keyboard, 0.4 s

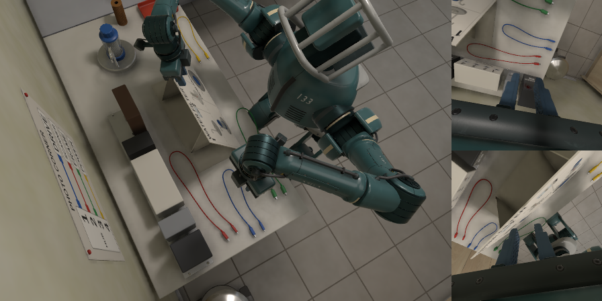R -71 808 522, 20 98 3, 5 -4 100, 26. L 106 763 197, 0 100 0, 53 0 -84, 25. Base. Camera 1134, 7 94 34, 100 -7 0

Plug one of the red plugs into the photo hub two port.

R> a12 f3 s1 i9 e27 l8
